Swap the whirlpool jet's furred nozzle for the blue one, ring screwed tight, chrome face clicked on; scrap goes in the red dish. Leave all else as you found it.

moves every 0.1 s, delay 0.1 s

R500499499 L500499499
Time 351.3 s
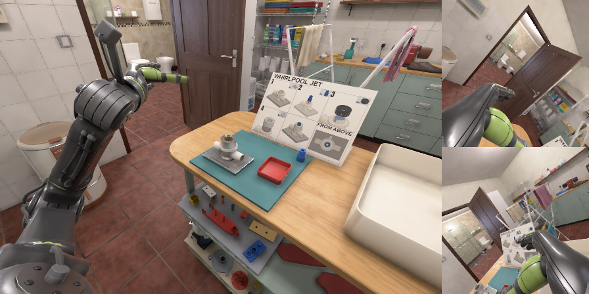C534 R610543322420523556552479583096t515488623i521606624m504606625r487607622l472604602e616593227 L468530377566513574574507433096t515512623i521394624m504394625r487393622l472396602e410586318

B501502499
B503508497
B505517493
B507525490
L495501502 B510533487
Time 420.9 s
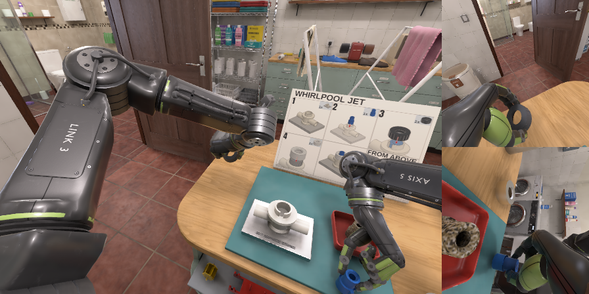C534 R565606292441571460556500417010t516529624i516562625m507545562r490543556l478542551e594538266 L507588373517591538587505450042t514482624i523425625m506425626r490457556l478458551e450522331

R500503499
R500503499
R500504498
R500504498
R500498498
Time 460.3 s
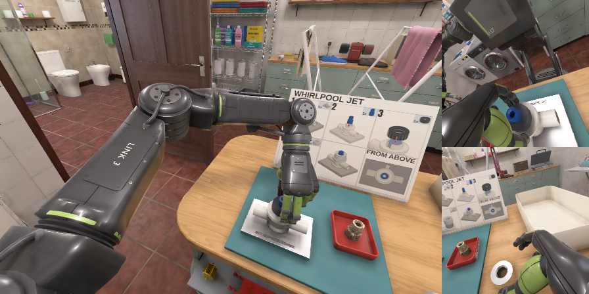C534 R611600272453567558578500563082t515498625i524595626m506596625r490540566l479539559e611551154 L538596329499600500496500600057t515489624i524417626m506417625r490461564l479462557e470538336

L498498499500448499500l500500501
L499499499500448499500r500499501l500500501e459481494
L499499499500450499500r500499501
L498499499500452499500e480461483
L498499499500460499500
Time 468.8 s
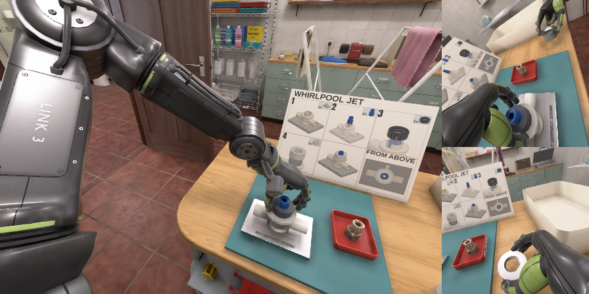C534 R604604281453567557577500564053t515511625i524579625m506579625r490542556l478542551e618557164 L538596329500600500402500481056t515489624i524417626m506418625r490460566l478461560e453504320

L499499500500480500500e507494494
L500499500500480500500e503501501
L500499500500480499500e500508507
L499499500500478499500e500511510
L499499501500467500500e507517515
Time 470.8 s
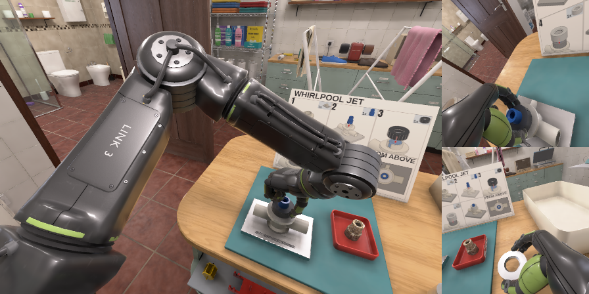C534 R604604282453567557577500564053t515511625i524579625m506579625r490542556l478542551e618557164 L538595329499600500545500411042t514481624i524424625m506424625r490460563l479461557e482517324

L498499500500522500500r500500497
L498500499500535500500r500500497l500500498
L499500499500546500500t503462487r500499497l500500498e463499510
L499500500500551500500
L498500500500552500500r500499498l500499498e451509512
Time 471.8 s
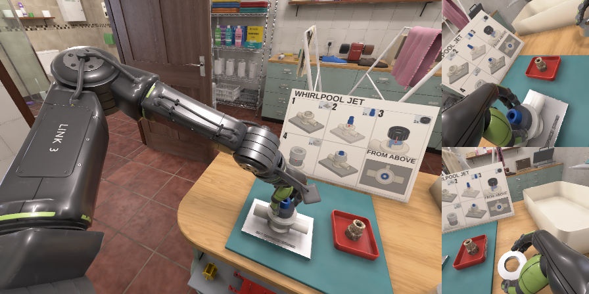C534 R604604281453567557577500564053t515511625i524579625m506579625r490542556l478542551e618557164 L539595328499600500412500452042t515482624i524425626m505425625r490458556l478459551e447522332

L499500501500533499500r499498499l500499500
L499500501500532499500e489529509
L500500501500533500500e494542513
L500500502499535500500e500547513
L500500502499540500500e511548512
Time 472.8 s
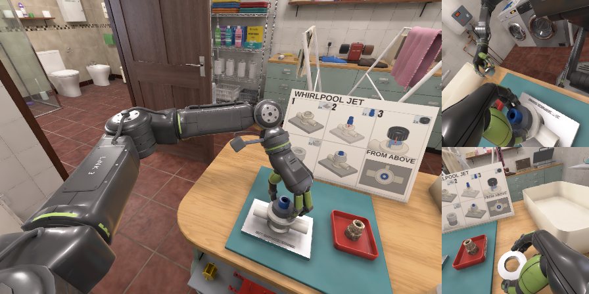C534 R604604282453567557577500564053t515511625i524579625m506579625r490542556l478542551e618557164 L538595329500600500448500585042t516482624i524425626m505425625r490457556l478458551e453552340

L500500500500533501500e534498497
L500500500500520501500t499462487m501518494
L500500500500515501500e516495497
L500500500500514500500
L500500500500514500500
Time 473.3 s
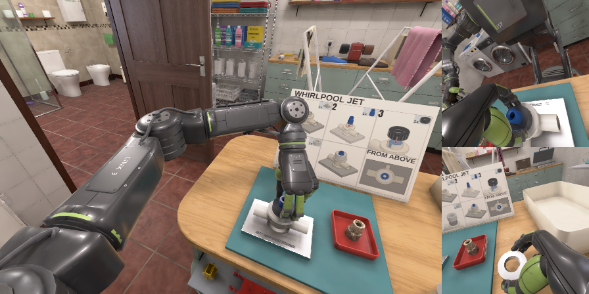C534 R604604282453567557577500564053t515511625i524579625m506579625r490542556l478542551e618557164 L538595329500600500496500600042t515482624i525425626m505425625r490457556l478458551e469552339

L500500500500514501500
L501500500500514501500
L501500499500514501500
L501500499500514500500
L501500499500514500500
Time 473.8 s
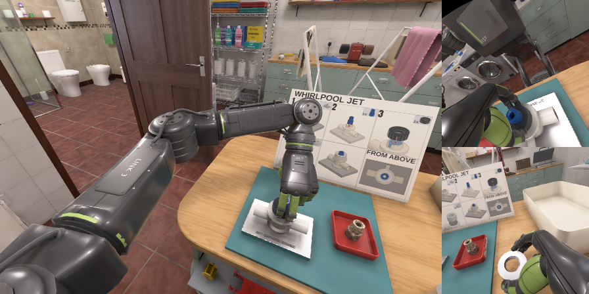C534 R604604281453567557577500564053t515511625i524579625m506579625r490542556l478542551e618557164 L538595329500600500523500597042t515482624i525425626m505425625r490457556l478458551e476552337

L500499499500514501500t499463487m501519494e514495496
L501500499500515501500e513488494
L500500499500515500500
L500499499501515500500e512490495
R499498500500500500500 L500499499500515501500e512486494
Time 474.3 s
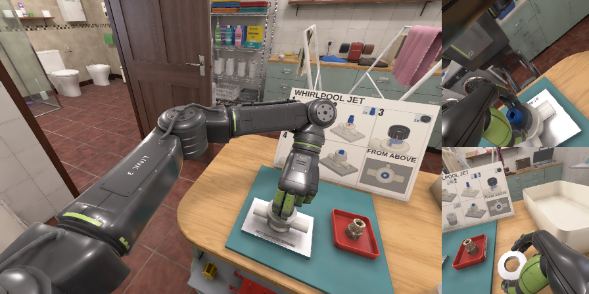C534 R604603282453567557577500564053t515511625i524579625m506579625r490542556l478542551e618557164 L538595329500600500547500588042t516481624i524425626m505425625r490457556l478458551e481548336

L500500499500514501500e511485493
L499500500500511500500t494463487
L498499500500497500500
Lt490463487i498522494
hold
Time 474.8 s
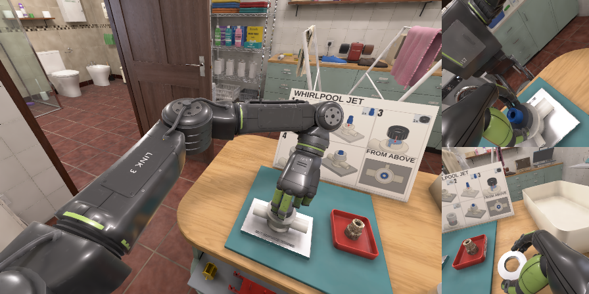C534 R604604282452567557577501564053t515511625i524579625m506579625r490542556l478542551e618557164 L538595329500600500555500584041t519481624i524424626m505425625r490457556l478458551e483544334

L499499499500502500500
hold
L499499499500503500500
L499499499500507500500t491463487
L499499499500510500500e508495497
L500499499500512500500
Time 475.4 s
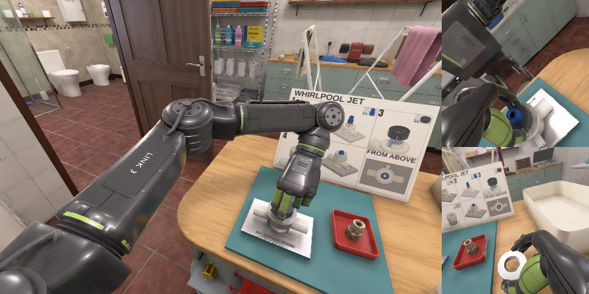C534 R604604281452567557577501564053t515511625i524579625m506579625r490542556l478542551e618557164 L538595329500600499559501581041t518481624i523425626m505425625r490457556l478458551e484544334

L500500499500512500500t489463487
L499500500500509500500
L499499500500497500500
hold
Lt488463487i500522495m501518494
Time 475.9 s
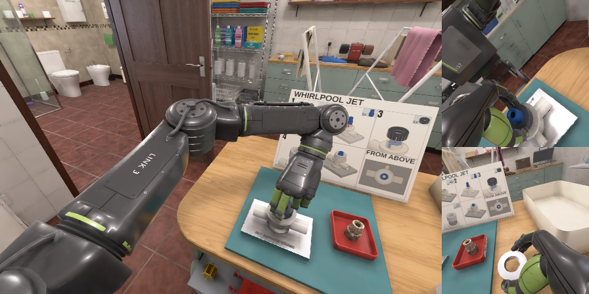C534 R604605281452567557577501564053t515511625i524579625m506579625r490542556l478542551e618557164 L538596329500600499562501578042t517481624i523425626m506425625r490457556l478458551e485544333

hold
hold
R493490504500498500500 L499499499500500500500t494479495i499512498m501511497
R486480510500496500500 L499499499500499500500t499498500i499501500m500501500
R478470515500494500500 L499499500500498500500t500502500i499498500m499498500
R473464518500493500500 L499500500500497500500t499503500i499496500m499496500
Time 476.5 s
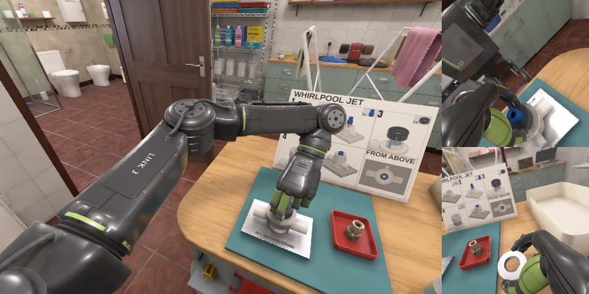C534 R601600284451567555575501566053t515511625i524579625m506579625r490542556l478542551e619557166 L538596329500600499561501580043t518483625i524424626m506424625r490457556l478458551e485544333

R470461521500492499500 L499500500500497499500t498509500i499492500m500492500r500501502l500501501
R468463522500491499500 L498498499t498513499i500486499m501487499r500502504l501502503
R465468524501491500500 L498490499500499500500t498508500i500492500m501493500r501504505l501502506
R461475527501491500500e512497547 L498481500i501498500r500501506l500501504e500487497
R459484529500491500500 L498476500501500500500t499499500r500500504l500500502e502486497
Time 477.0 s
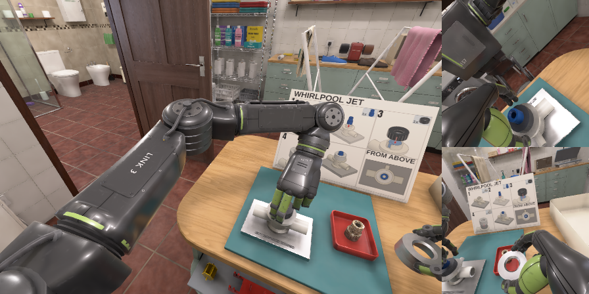C534 R585582295443567547564500577053t515511625i524579625m506579625r490542556l478542551e625558182 L538594328500600499557501582069t516495624i523411625m506411625r490459560l478460554e484543333

R457491530500492500500 L496477502502500499500r500499503l500500502e498487498
R456497531501492500500 L491484508505500498500r500500502
R456500531501492500500 L485491514508500497500r500500502e482485502
R456502531500492500500 L479497521511500496500l501500501e475482503
R457504530500492500500 L474501527514500495500e468485504
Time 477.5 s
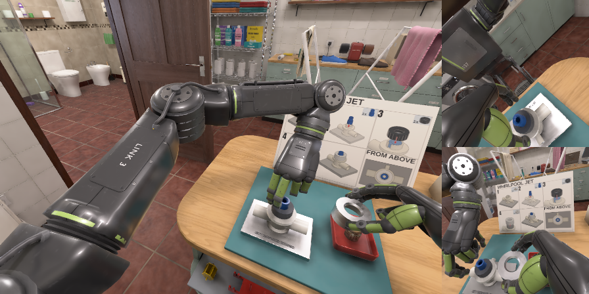C534 R561578311436567537550500586053t515511625i524579625m506579625r490542556l478542551e627558213 L535585332503600506557493582066t515494624i524412626m506412626r490459565l478460558e479535333

R458506529501493500500 L472502529516500494500
R462508526501493500500 L472502529516500494500l500501501
R472511519500495500500 L472502528516500494500
R483514512500497500500 L473503528516500494500e463495500
R492516504 L474503528516500494500
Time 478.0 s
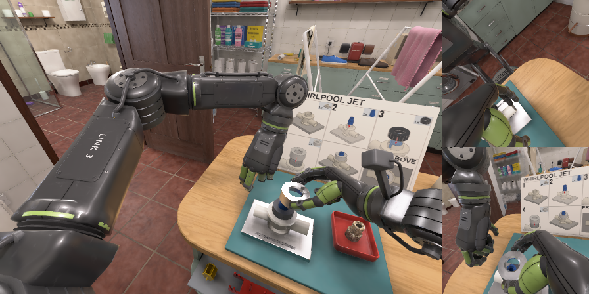C534 R541582326432567528538500592053t515511625i524579625m506579625r490542556l478542551e621561237 L521586349513593535554464576066t515494624i524412626m506412626r490459566l478461559e460531335

R498515500 L474502528516500494500
R500509499 L474503528516500494500
L476503526515500495500
L481502520511500496500
L487501514508500497500
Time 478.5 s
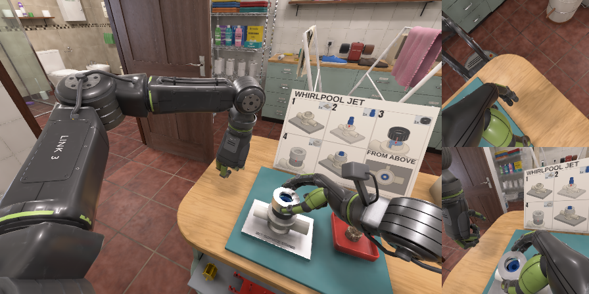C534 R539589327431567528537500593053t515511625i524579625m506579625r490542556l478542551e619565239 L507588366523576560549437561066t515494624i524412626m507412626r490459566l478461560e440532334

L493500506
hold
hold
hold
hold
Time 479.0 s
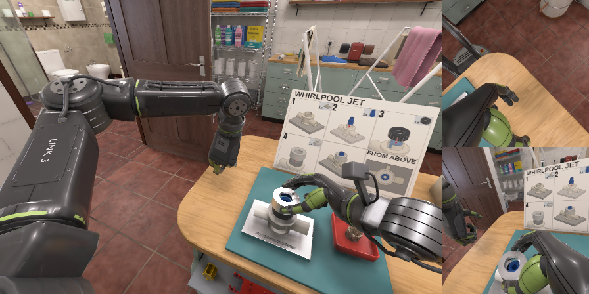C534 R539589327431567528537500593053t515511625i524579625m506579625r490542556l478542551e619565239 L504589370525571565547432556066t515494624i524412626m507412626r490459566l478461560e436533333

R501499498 L501498499
R502499497 L502498498
hold
L500499498
hold
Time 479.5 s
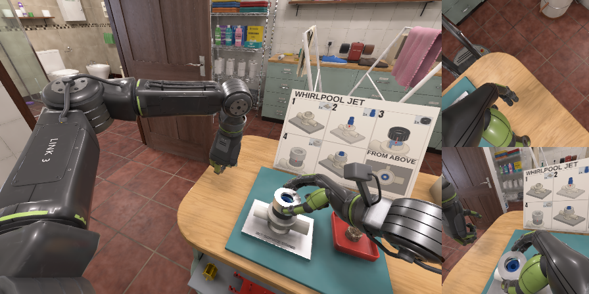C534 R539589327431567528537500593053t515511625i524579625m506579625r490542556l478542551e620565239 L504588370525571565547432556066t515494624i524412626m507412626r490459566l478461560e436533333

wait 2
R500500500
R500502500
R500503500
R500504499
R500504499
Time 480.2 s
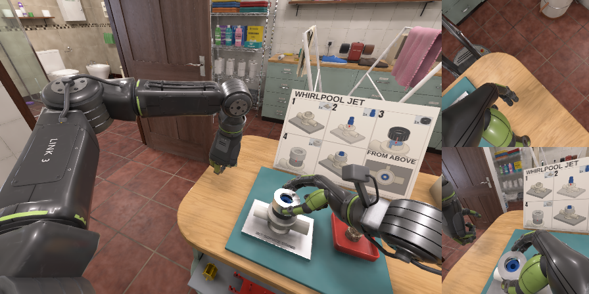C534 R539590327431567528537500593053t515511625i524579625m506579625r490542556l478542551e619566239 L504588370525571565547432556066t515494624i524412626m507412626r490459566l478461560e436533333

R500504499
R500504499
R500504498
R500504498
R500505499
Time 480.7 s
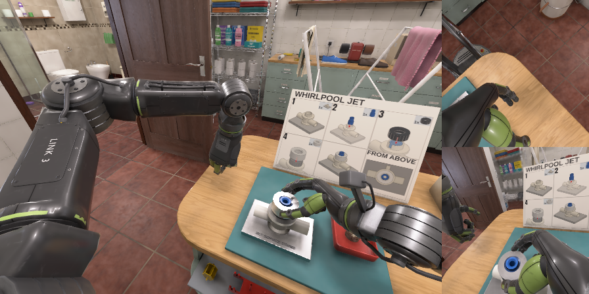C534 R539593327431567528537500593053t515512625i524579625m506580625r490542556l478542551e619568239 L504588370525571565547432556066t515494624i524412626m507412626r490459566l478461560e436533333

R500505499
R501504498
R501504498
R500505498
R500505498
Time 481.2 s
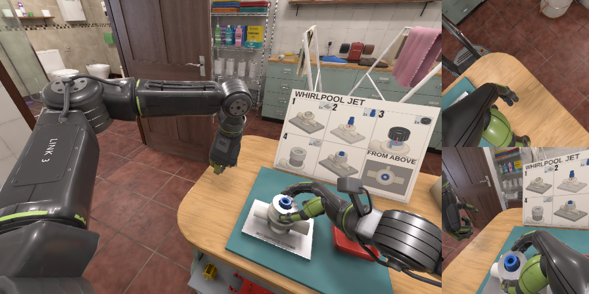C534 R539595327431567528537500593053t515512625i524579625m506580625r490542556l478542551e619570238 L504588370525572565547432556066t515494624i524412626m507412626r490459566l478461560e436533333

R500498498500500500500
R500498498
hold
hold
hold
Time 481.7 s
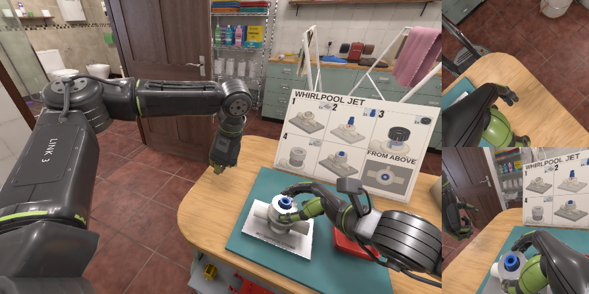C534 R539595327431567528537500593053t516512625i524579625m506580625r490542556l478542551e619570238 L504588370525572565547432556066t515494624i524412626m507412626r490459566l478461560e436533333

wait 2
R500501498
R500504498
R501505498
R501507498
R500509498
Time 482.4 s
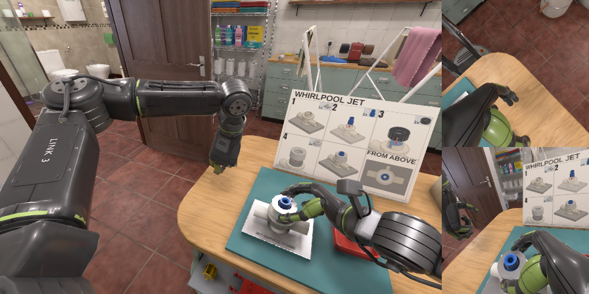C534 R539596328431567528537499593053t517512625i524579625m506579625r490542556l478542551e619571238 L504588370525571565547432556066t515494624i524412626m507412626r490459566l478461560e436533333

R500511498
R500513498
R500499499500500500500t500540489r500501499l500500499
R500498499499500500500
hold
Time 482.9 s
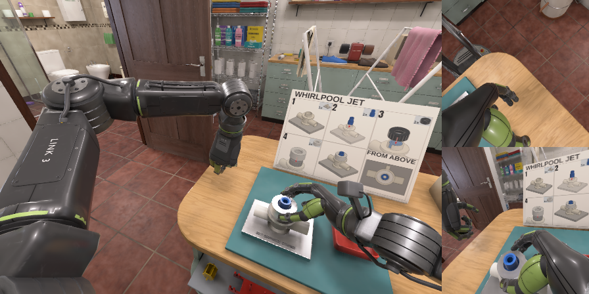C534 R539596328431566529537498593053t518512625i524579625m506579625r490543556l478542551e619572238 L504589370525572565547432556066t515494624i524412626m507412626r490459566l478461560e436533334

hold
R500500498
hold
R500500498499500500500
R500499498498500500500
hold
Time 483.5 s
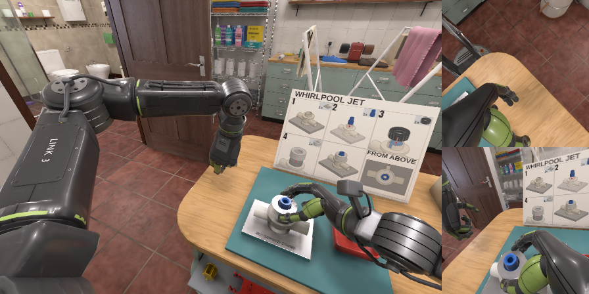C534 R539596327431567528537499593053t517512625i524579625m506579625r490543555l478542551e619571238 L504588370525572565547432556066t515494624i524412626m507412626r490459566l478461560e436533333

R500498498
Rt503540489
R500497498500500500500
hold
R500496498
hold
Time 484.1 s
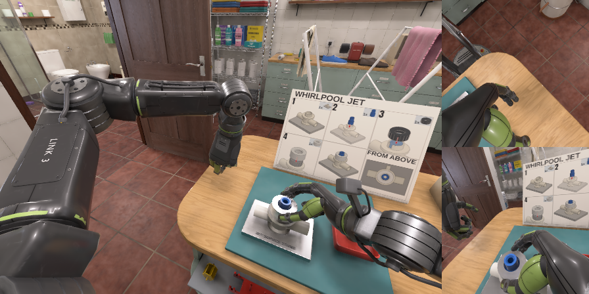C534 R539596327431567528537500593053t517512625i524579625m506580625r490543555l478542551e619571238 L504588370525572565547432556066t515494624i524412626m507412626r490459566l478461560e436533333

R500495498
hold
R500499498500500500500
hold
hold
Rt505540489
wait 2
R500500498500500501500t504534492i498482497m500482496
R500501498t501515499i499492500m500492499
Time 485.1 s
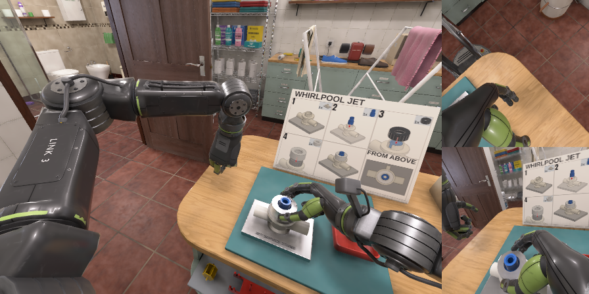C534 R539596327432567528537500593053t517512625i524579625m506580625r490543555l478542551e619571238 L504588370525571565547432556066t515494624i524412626m507412626r490459566l478461560e436533333

Rt500499500i500501500m500501500
R500501498500499500500t500497500i500502500m500502500
Rt500496500i500504500m500504500
R501499498499500500500t499486499i500513500m500513500r500499504l500499503
R507490496t498483499i499522499m500522499r500499503
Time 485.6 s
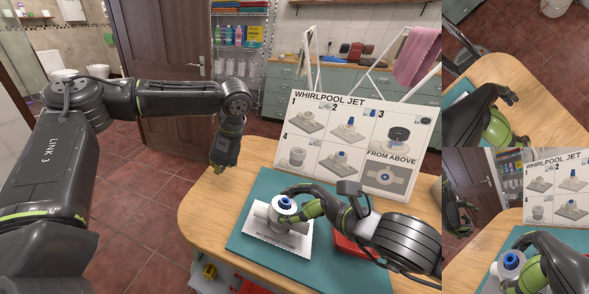C534 R539597327431567527537500593062t517507625i524584626m506584625r490543556l478542551e619571238 L504588370525571565547432556066t515494624i524412626m507412626r490459566l478461560e436533333

R515481493t498488499i500513499m500514499r500498506l501498506
R520477491t499496500m500504500r500499504l501500504
R523475489i500498500r500500504l500500503
R530474487r500500503l500500502
R536473485t500501500
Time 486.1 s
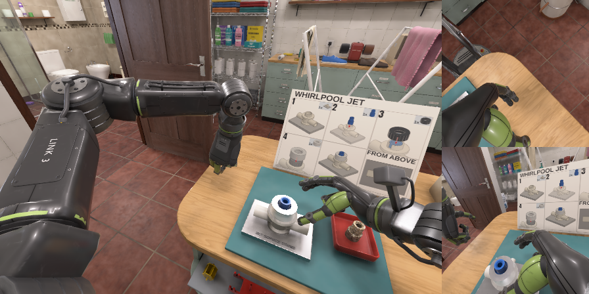C534 R549586323431567527537500593092t515493624i524600625m506600625r490541563l478540557e623564231 L504588370525571565547432556066t515494624i524412626m507412626r490459566l478461560e436533333

R539472483r500500502l501500501
R538474483r500500502l501500501
R530480487
R520486491500500500500r500499501l500499501
R510493496
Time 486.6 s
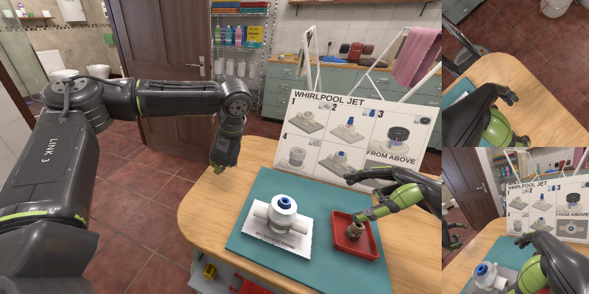C534 R568574316431567527537500593090t516494624i524600625m506600625r490541566l479540559e628557214 L504588370525571565547432556066t515494624i524412626m507412626r490459566l478461560e436533334

hold
hold
hold
hold
hold
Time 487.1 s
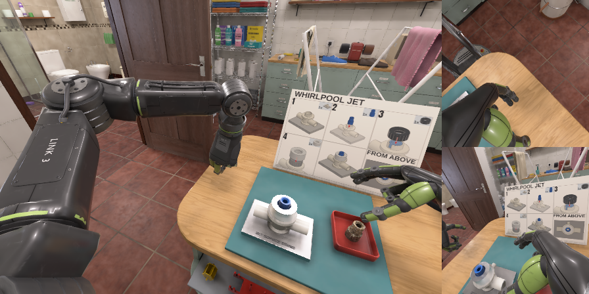C534 R570573315431567527537500593090t516494624i524600625m506600625r490540566l478539560e628556212 L504588370525572565547432556066t515494624i524412626m507412626r490459566l478461560e436533334

hold
hold
R499499499
hold
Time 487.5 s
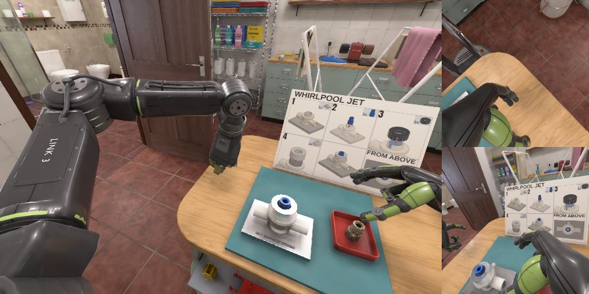C534 R569573315431567527537500593090t516494624i524600625m506600625r490540566l478539560e628556212 L504588370525571565547432556066t515494624i524412626m507412626r490459566l478461560e436533334

hold
hold
hold
hold
hold
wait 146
done
